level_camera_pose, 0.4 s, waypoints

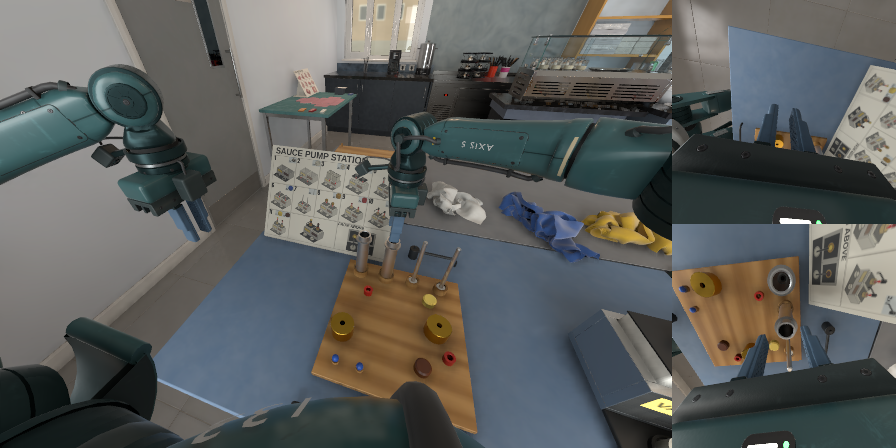R 132 328 391, 0 100 0, 17 0 99, 46. L -245 258 305, 0 100 0, 34 0 94, 17. Base. Camera 519, 0 63 78, 100 0 0
R533582348500600500517500599046 L439565326500600500534500594017 B500500500

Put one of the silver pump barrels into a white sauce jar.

R534591348
